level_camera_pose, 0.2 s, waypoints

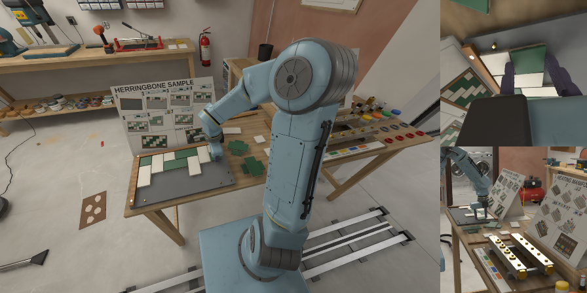R -28 499 439, 0 100 8, 25 8 -96, 48. Base. Head -15 47. Camera 533, 0 73 68, 100 0 0
R493625360500600508525508404048 B500500500 E500500

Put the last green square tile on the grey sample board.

R493625360500600509525509404058
